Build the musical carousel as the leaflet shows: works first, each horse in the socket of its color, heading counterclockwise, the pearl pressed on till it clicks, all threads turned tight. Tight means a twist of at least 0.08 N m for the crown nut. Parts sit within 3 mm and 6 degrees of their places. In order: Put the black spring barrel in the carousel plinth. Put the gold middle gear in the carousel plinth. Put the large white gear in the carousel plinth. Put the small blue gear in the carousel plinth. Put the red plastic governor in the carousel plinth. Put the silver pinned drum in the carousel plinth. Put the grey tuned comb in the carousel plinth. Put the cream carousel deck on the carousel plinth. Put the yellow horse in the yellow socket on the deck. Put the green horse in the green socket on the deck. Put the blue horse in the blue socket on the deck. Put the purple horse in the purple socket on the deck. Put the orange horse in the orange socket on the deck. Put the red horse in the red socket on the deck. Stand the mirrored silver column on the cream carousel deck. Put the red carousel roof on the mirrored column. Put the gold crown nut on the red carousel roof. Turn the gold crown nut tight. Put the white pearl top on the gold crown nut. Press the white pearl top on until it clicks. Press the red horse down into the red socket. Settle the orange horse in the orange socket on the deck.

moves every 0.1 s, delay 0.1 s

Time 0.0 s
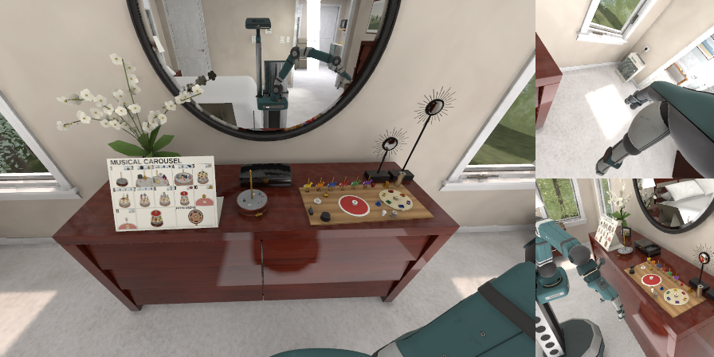C537 R685606319500600501593500536096t515488623i521606624m504606625e578543272

hold
Rm500498500
Ri498500500m500481499
Ri496500500m500456485
Ri495500500m501444462
Rm502457456
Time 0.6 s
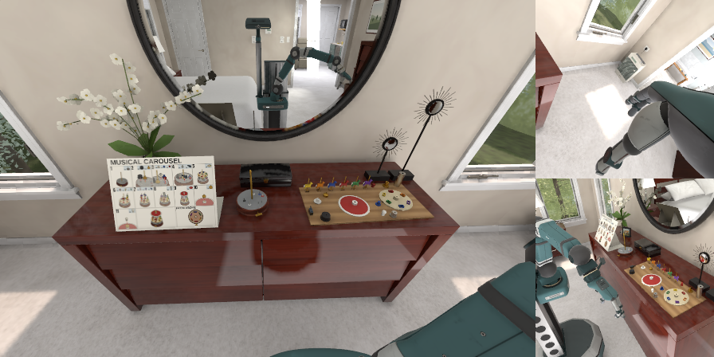C537 R685606319500600501593500536093t515488623i519606624m504585623e578543272

Ri498500500m502481468
hold
Rm501498493
Rm500500495
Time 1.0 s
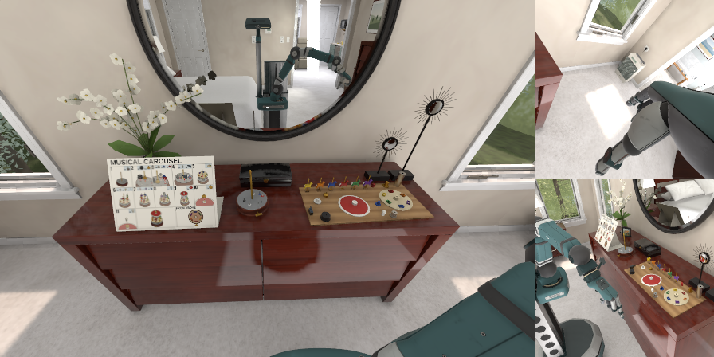C537 R685606319500600501593500536072t515488623i516605624m506544579e578543272

R497499505500499501500
R492497513499497501500
R483495526498494502500
R473492539498490504500
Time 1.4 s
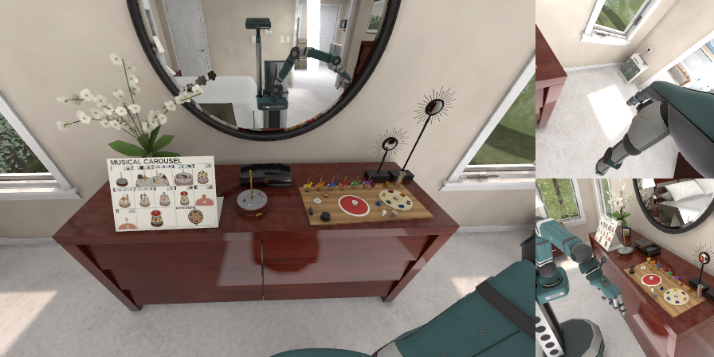C537 R683606323498600500592502539072t515488623i516605624m506544575e578543272

R465490547497488504500
R460490550497487504500
R456489550497487505500
R453489549496487505500
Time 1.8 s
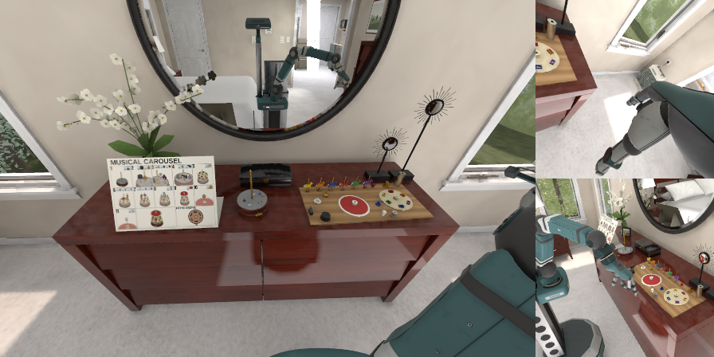C537 R670602340494600495585508553072t515488623i516605624m506544575e575543277

R450490547496486504500
R448490545496486503500
R446489543496486503500
R444489540496486503500
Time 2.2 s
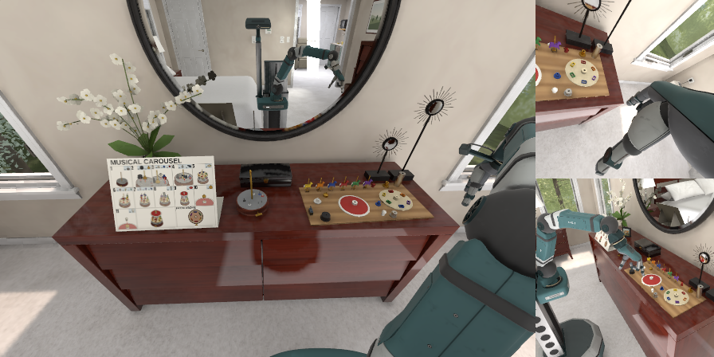C537 R646597361490599486569517570072t515488623i516605624m506544575e571543283

R441490537496486503500
R439490534496486503500
R438491531496486503500
R437491529496486502500
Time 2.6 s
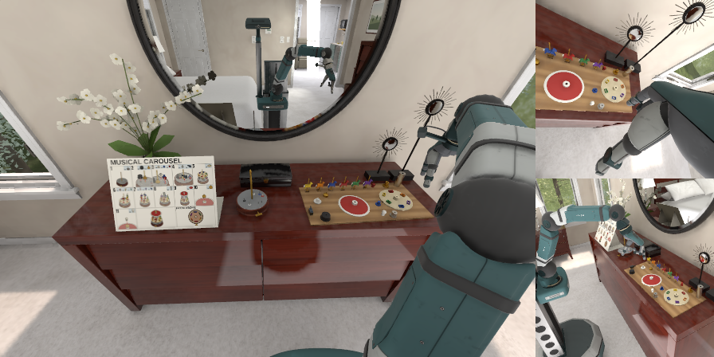C537 R622592376489597478551524582072t515488623i516605624m506544575e565543288

R435491526497486502500
R434492523496485502500
R433493519496485501500
R432494517497485501500
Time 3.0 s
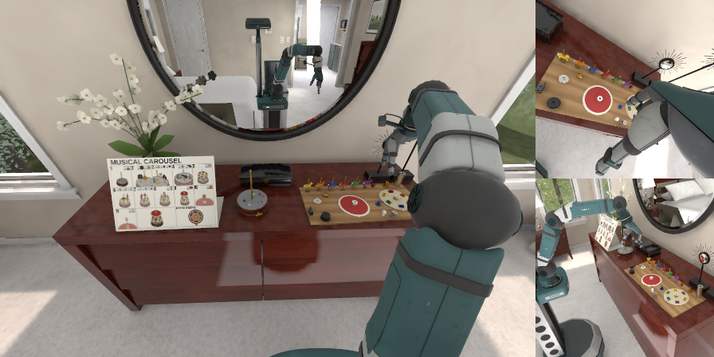C537 R595588386493595471531530590072t515488623i516605624m506544575e559543293

R430495514497485501500
R430497512497485501500
R430498509497485500500
R430498506497484500500
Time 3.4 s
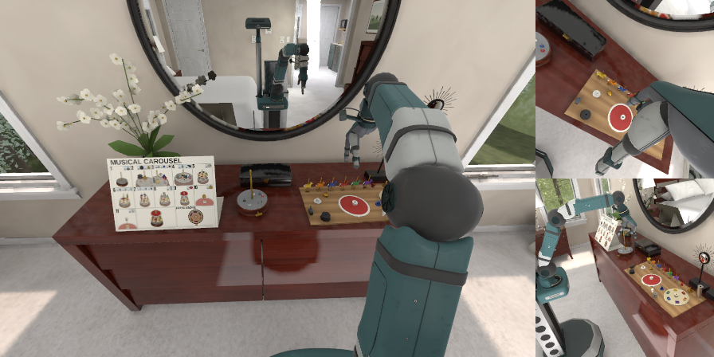C537 R566586391500594465510534593072t515488623i516605624m506544575e551543295

R430500502497484500500
R430502501498485500500
R430503498499485500500
R430504495499484500500
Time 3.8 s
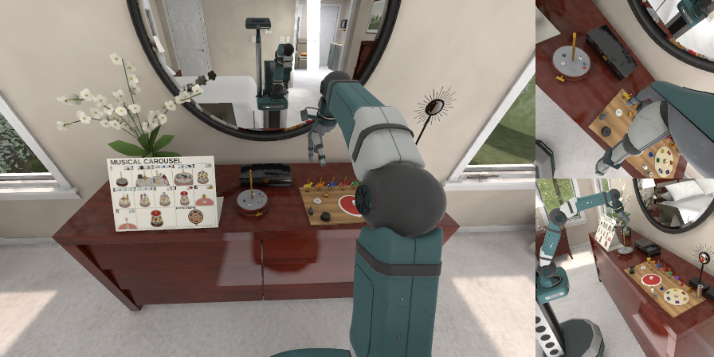C537 R537587392509593463487538592072t515488623i516605624m506544575e543544298

R430505491499484500500
R431506488499485500500
R432506484499485500500
R433506481499484500500
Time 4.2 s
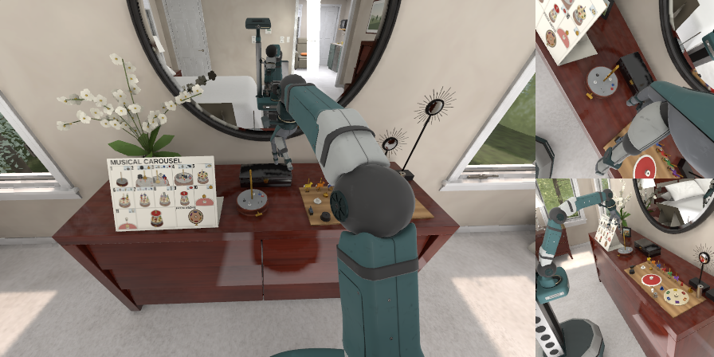C537 R509589388518592465466539585072t515488623i516605624m506544575e534544298

R433506477499484499500
R435506474499485500500
R437506470499485500500
R439507467499484499500
